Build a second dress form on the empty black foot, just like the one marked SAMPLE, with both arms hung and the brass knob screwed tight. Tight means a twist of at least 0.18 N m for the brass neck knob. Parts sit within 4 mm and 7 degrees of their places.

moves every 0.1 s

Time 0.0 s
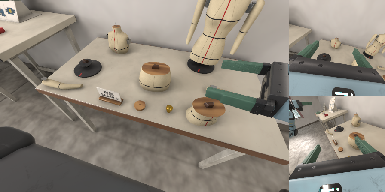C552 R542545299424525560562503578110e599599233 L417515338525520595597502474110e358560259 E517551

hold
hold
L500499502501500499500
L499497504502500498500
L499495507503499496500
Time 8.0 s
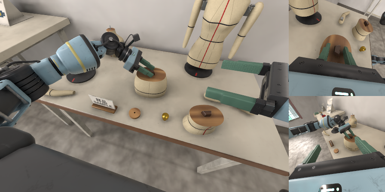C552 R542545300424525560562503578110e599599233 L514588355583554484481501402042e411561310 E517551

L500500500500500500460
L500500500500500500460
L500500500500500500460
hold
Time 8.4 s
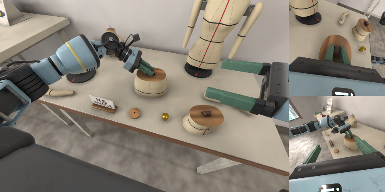C552 R542545300424525560562503578110e599599233 L514588355583554484481501402018e411561310 E517551

hold
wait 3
L497494501
L495486502
L491478507500497500500
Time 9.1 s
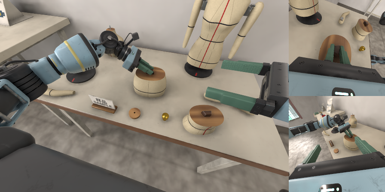C552 R542545300424525560562503578110e599599233 L513587355583554484481500402018e410559310 E517551

L486475512500493500500
L481477521500487499500
L478482527500483499500
L477485531500481499500
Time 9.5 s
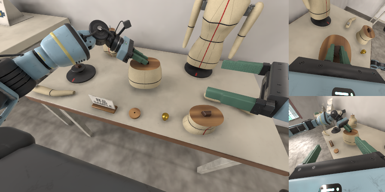C552 R542545300424525560562503578110e599599233 L506578364584554499498500400018e404555309 E517551

L477485530500481500500e485486496
L477486529500481500500e486486496
L477485529500481500500e487485496
L477488527500481500500
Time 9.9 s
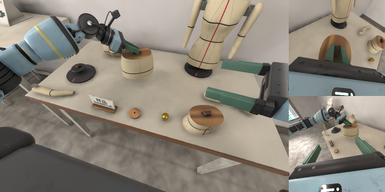C552 R542545300424525560562503578110e599599233 L497572377581554522526500404018e399549307 E517551

L477487525500481499500
L477488523500482499500
L477487523500482500500
L477488522500481500500
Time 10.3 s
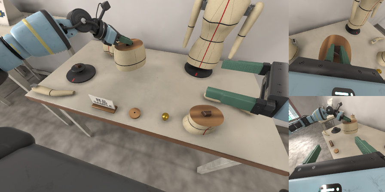C552 R542545299424525560562503578110e599599233 L488568386574554541549500413018e395544306 E517551

L477488521500481500500
L477490518500481500500
L477490516500481499500
L478491513500481499500
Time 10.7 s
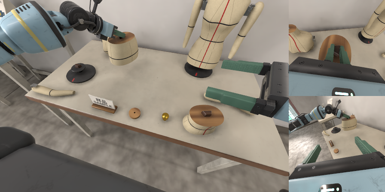C552 R542545299424525560562503578110e599599233 L477563396557554562574500432018e393540305 E517551

L478491511499481499500
L478492510499481500500
L477492510500481500500
L478494507500481500500
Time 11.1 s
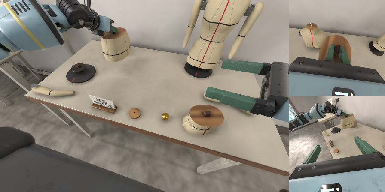C552 R542545299424525560562503578110e599599233 L469560401540555574588500452018e392538305 E517551

L478494505500481499500
L479495502500481499500e501495500
L478496500500481500500
L479496499500481500500
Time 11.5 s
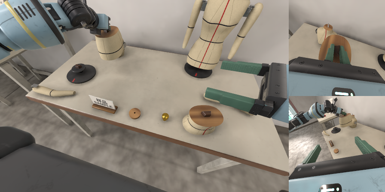C552 R542546300424525560562503578110e599599233 L459559403515554583598500482018e393537305 E517551

L478498499500481500500
L479498498500482500500
L478499496500482500500
L478500494500481500500
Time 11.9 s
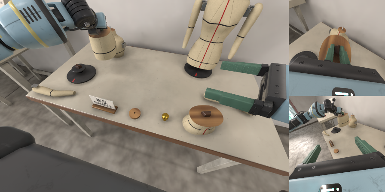C552 R542546300424525560562503578110e599599233 L450559403495555583600500507018e394537306 E517551

L477501493500481500500
L477501493500481500500
L477502493500481500500e504497502
L478503492500481500500
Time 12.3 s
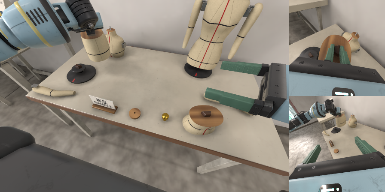C552 R542545300424525560562503578110e599599233 L439559400469555577593500538018e397536307 E517551

L477503492500481500500
L476503492500481500500
L476504492500482500500
L475505492500481500500
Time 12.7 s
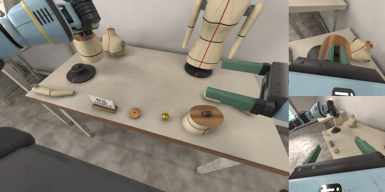C552 R542545300424525560562503578110e599599233 L429561397449555566579500562018e399536308 E517551

L475505491500481500500
L476506491500482500500e506495503
L476506492500481500500e508488503
L475505492500481500500e508490503
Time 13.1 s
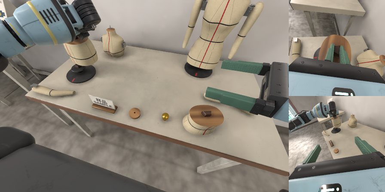C552 R542545300424525560562503578110e599599233 L418564394432555548558500581018e402535310 E517551

L475506492500482500500e508492503
L478506493500484500500e508494503
L483505494500487500500e507499503
L489509497500492500500e504505502
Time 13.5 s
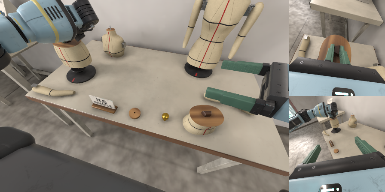C552 R542545299424525560562503578110e599599233 L408567392423556531537500593018e405533311 E517551

L494511500e501504500
L497507500
hold
L500500499500500501500
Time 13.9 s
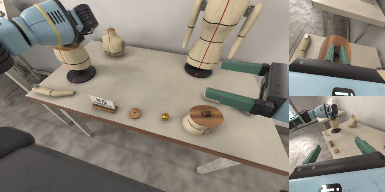C552 R542545300424525560562503578110e599599233 L406571392422556529534500594018e405534311 E517551

hold
hold
L501500499501499501500
L502502498
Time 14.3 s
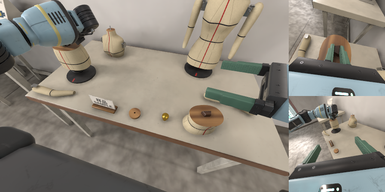C552 R542545300424525560562503578110e599599233 L406571392421555528534500594018e406535311 E517551

L501503499500499501500
L500502500500500501500
L500502500
hold
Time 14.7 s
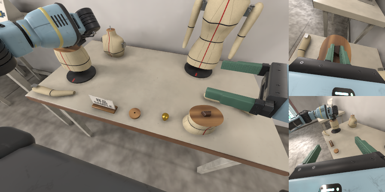C552 R542545300424525560562503578110e599599233 L406573391421554528533500594018e406535311 E517551

L500501499
L500502499
L500504500
L500505500
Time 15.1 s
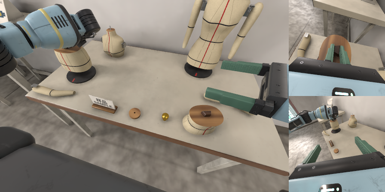C552 R542545300424525560562503578110e599599233 L406574391421554528534500594018e406536311 E517551

L500505500
L500504500
L500504500
L500504500
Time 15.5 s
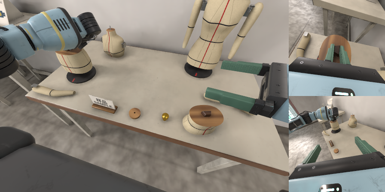C552 R542545300424525560562503578110e599599233 L406576391421554528534500594018e406537311 E517551

hold
hold
L500499500
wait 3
L500500500500500500524
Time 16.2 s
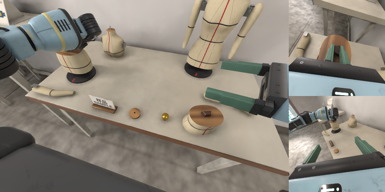C552 R542545300424525560562503578110e599599233 L407577391421554528534500594018e406537311 E517551

hold
hold
hold
R500502501500499500460 L501500500
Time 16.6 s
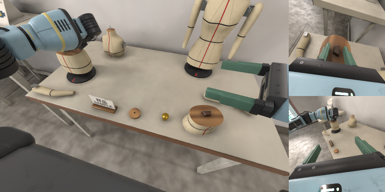C552 R542545300424525560562503578110e599599233 L406577391421554528534500594042e406537312 E517551

R502509503500497498460 L503495499
R504517506499494496460 L507490498
R507525508498490495460 L513482495501502499500
R509531510498487494467 L518477493501505499500e495481497
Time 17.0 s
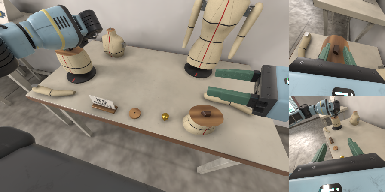C552 R543552302420529552555501584061e600599231 L410572390421554530535499594042e406535311 E517551

R511533510498486492500 L518480488500511499500e484480492
R513533509498485491500 L516487485500516500500
R515531506498484491500 L512493483500518500500
R517528505498484491500 L511494484499519500500
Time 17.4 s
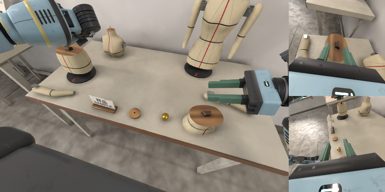C552 R549566305414540532535499594042e603597232 L416566384429554546553499584042e397530307 E517551

R520526503498485491500 L511495484499519500500
R523526501498485491500 L511496484499519500500
R525526500498484491500e513482507 L511496484499518500500
R526526499498484491500e519477505 L511496483499519500500
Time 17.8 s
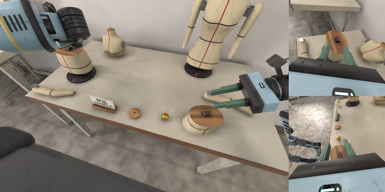C552 R557576306415550513515499599042e607591235 L420564378443555561573500569042e386529300 E517551

R524524499498487492500e519478502 L511495483500519500500
R517522499498490494500e514483501 L511495483500519500500
R505518499e509490499 L512496483499519500500
R496514499500498499500e504498497 L512496483499519500500
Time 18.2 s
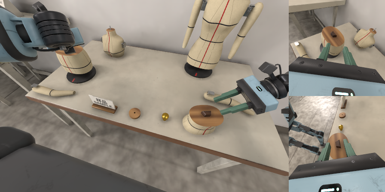C552 R565587305419559496496501600042e613583236 L426561369464555576591501542042e376530291 E517551

R495507499 L512495482500518500500
L512496482500518500500
L511496484499516500500
L508497487499513500500
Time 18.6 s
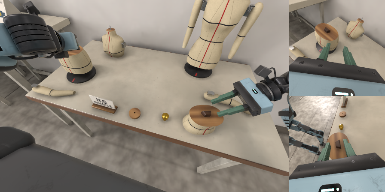C552 R564588305419559496496501600042e614583235 L431559361485555582598502517042e368532283 E517551

L506497491500510500500
L504499494500507500500
L503500497
L501500499
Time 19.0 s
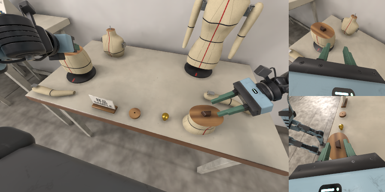C552 R564588305419559496496501600042e614583235 L433559358494555583600502507042e365533279 E517551

hold
hold
R496506500
R492512500
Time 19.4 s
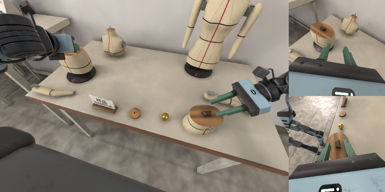C552 R564589305419559496496501600042e613584235 L433559358493555583600502507042e365533279 E517551

R490516500500500499500
R490517500
R492515499
R495510499
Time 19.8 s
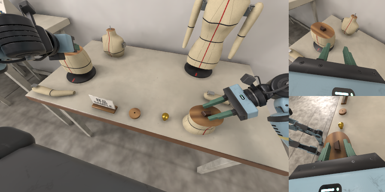C552 R559596305420559496496501600042e611587234 L433559358493555583600502507042e365533279 E517551

R498505500
hold
hold
R500500500500500500460
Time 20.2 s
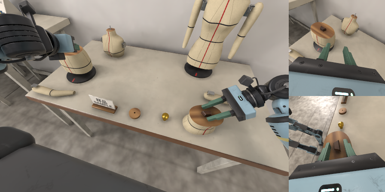C552 R559597305420559496496501600042e611587234 L433559358493555583600502507042e365533279 E517551

R500500500500500500460
R500500500500500500466
hold
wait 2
R503493500
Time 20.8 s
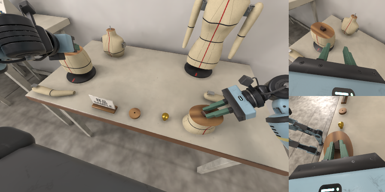C552 R559597305420559496496501600018e611587234 L433559358493555583600502507042e365533279 E517551

R504486500
R502476502500501500500
R496468503500503500500
R487458505500505501500
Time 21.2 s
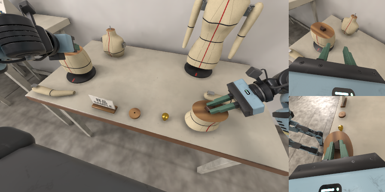C552 R559588306420560498498501600018e612584236 L433559358493555583600502507042e365533279 E517551

R479454506500507501500
R474452507500508500500
R473452508501509500500
R473452508501509501500
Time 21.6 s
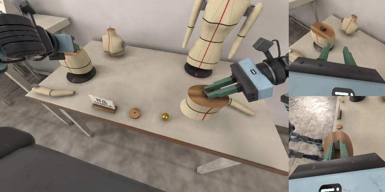C552 R551571308420560506508501600018e611578243 L433559358493555583600502507042e365533279 E517551

R473453507500509501500
R473453507500508501500
R474453507500508500500e487477525
R478459507500507500500
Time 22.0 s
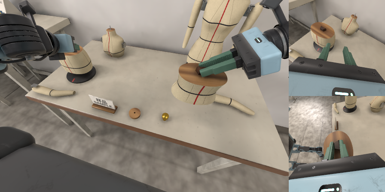C552 R538548312422560517522501598018e607568254 L433559358493555583600502507042e365533279 E517551

R481466505501506501500
R487476504501505501500
R491483502500503500500
R495491501500502500500
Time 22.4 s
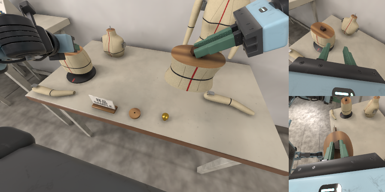C552 R531537314423559523529500596018e604561259 L433559358493555583600502507042e365533279 E517551

hold
hold
hold
hold
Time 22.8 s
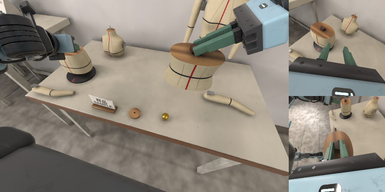C552 R531536314423559524530500595018e604561260 L433559358493555583600502507042e365533279 E517551

B501502500
B502504501
R500500501 B503508502
B504511503
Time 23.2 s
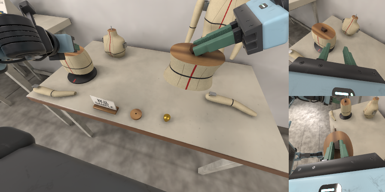C552 R531536314423559524530500596018e604561259 L432559358493555583600502507042e366533279 E517551

B505514503
B507517503
B508520504
B509523505
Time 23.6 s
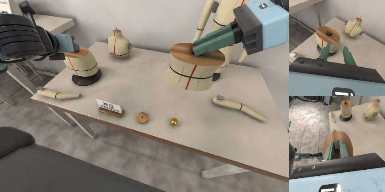C552 R531536314423559524530500596018e605561259 L432559358493555583600502507042e366533278 E517551

B510525506
B511528506
B511530506
B512532506
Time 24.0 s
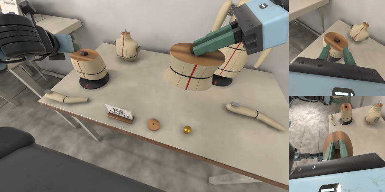C552 R531536314423559524530500596018e605561258 L433559358493555583600502507042e367533278 E517551

B513533507
B514535508
B514537508
B515539508
